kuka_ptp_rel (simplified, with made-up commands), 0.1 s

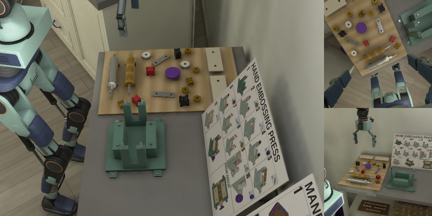R joints -9 14 -13 98 3 68 -5, 486 -18 299, 0 0 -100, 0 -100 0, 138. Torso joints 419. Base. Camera 813 -989 1046, -15 64 -76, 98 20 -3

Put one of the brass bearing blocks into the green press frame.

PTP_REL {A1 -0.12, A2 -0.13, A3 0.03, A4 0.12, A5 -0.09, A6 -0.03, A7 0.18}
SET_base({forward 2.5, left -16.5, turn_left 1.19})
